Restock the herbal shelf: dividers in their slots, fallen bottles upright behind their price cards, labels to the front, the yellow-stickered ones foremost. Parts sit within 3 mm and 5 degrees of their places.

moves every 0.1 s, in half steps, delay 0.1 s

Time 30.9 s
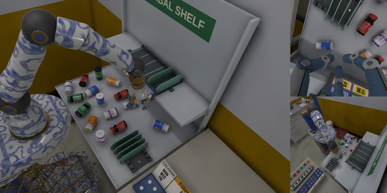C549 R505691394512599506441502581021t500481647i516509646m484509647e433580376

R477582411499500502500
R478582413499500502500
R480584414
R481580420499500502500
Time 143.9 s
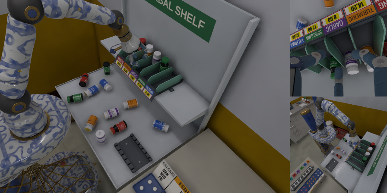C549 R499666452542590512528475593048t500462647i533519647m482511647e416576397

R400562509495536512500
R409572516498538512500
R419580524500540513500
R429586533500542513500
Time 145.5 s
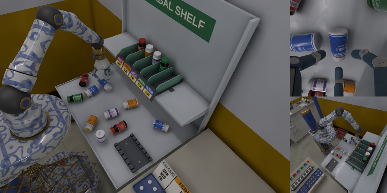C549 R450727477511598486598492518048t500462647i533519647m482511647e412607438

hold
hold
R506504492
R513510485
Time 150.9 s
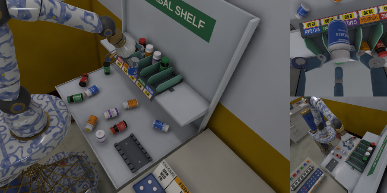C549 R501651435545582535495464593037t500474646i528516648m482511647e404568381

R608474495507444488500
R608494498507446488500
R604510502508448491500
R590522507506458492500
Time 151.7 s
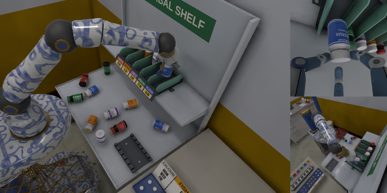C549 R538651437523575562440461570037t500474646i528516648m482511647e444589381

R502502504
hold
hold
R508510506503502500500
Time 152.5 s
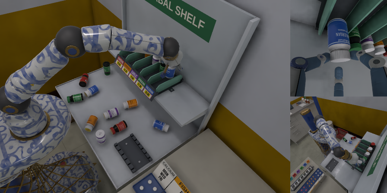C549 R543658441524574563441460570037t500474646i528516648m482511647e449595382

R520546514501504498500
R511532506
R503522503
hold
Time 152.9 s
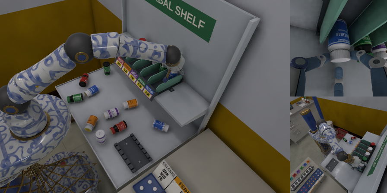C549 R547667444526573563442460570037t500474646i528516648m482511647e454601384

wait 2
R500500500
Rt500497500i503502500
Rt500497499
hold
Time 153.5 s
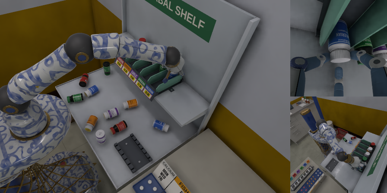C549 R547668444526573563442460570039t500473646i529517648m482511647e455602384

Rt500496500i503501500
Rt500494501i502501499
Rt500493501i502501499
Rt500494501
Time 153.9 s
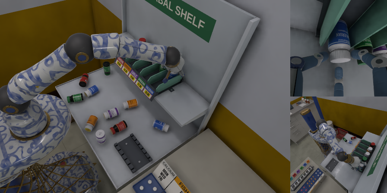C549 R547668444526573563442460571045t500467646i532519648m482511647e455602384

Ri500500499
hold
hold
R496488492t500498501i501500500m484509500
R490478484500502500500t500497500i503501500m483509500
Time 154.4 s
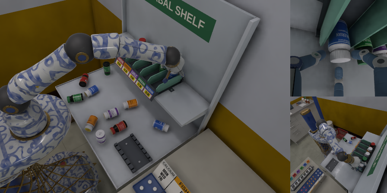C549 R547668444526573563442460571048t500463646i532519647m482511647e455602384

R473476476499510502500
R455480466497520503500e441434496
R432488457493536505500i501501500
R414498450491548505500
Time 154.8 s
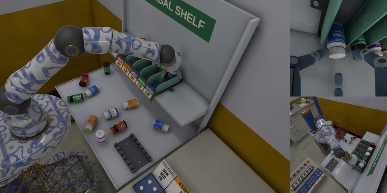C549 R542663439531573561448459575063t500460646i534520647m466519647e447592382

R405508446489556507500
R405518446490560510500
R410530449490562512500
R414538450490564512500
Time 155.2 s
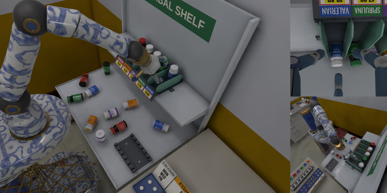C549 R522665427548578540485463592064t500460646i535520647m465520647e424576383

R421542454491564514500
R425550456494564513500
R426554458494566513500
R428556459494566513500
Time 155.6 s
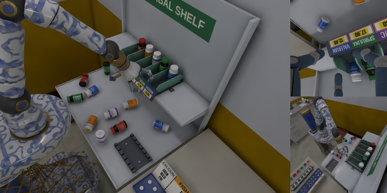C549 R504674415553584511533468589065t500460646i535520647m465520647e408572394

R432558460497568513500
R435560460498568512500
R435562460500566513500
R434562461501566514500
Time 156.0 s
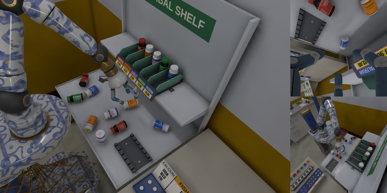C549 R488687405544589486575473561065t500460646i535520647m465520647e399579413

R434566461504568514500
R434566461507566511500
R434566461508566509500
R435564462508566509500
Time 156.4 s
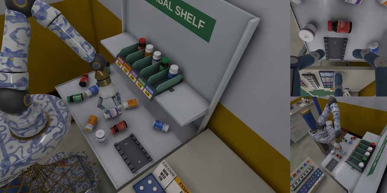C549 R472702396524593471597479515065t500460646i535520647m465520647e399588425

R443558466509560508500
R450550472511550506500e538518508
R462534480506536505500e527514504
R476520488503522503500e518506500
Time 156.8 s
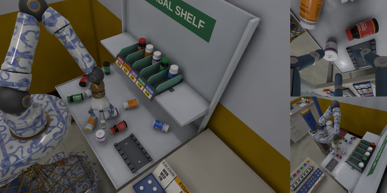C549 R458715389506595471594485469065t500460646i535520647m465520647e406594429

R489510494e511502499
R498502499502502501500e506500499
Re501500498
hold
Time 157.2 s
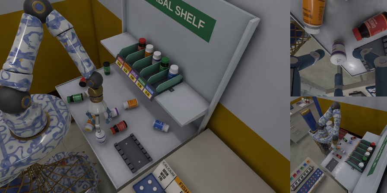C549 R455718388502596472590486459065t500460646i535520647m465520647e409594429

R501500498
R501504493
R503508484
R503516471
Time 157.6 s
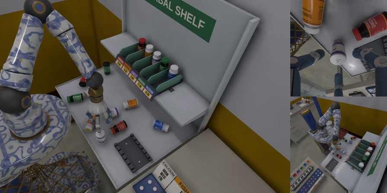C549 R455718387502596472590486459065t500460646i535520647m465520647e410594429

R502522463
R502528460
R504530464
R502524476
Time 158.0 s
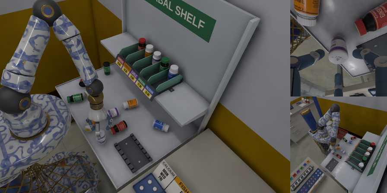C549 R456723380502596472590487459065t500460646i535520647m465520647e419595425

R501516486
hold
hold
hold
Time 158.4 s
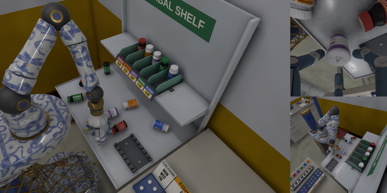C549 R456727376502596472590487459065t500460646i535520647m465520647e426596421

R500500500t500504500i497498500
hold
Rt500504500
Rt500504500i497498500
Rt500504500i497498500
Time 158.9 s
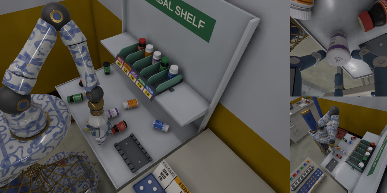C549 R456727376502596472590487459060t500464646i532519647m465520647e426596421

Ri497498500
Rt500504500i497498500
Ri497498500
Ri497498500
Rt500504500i496496499
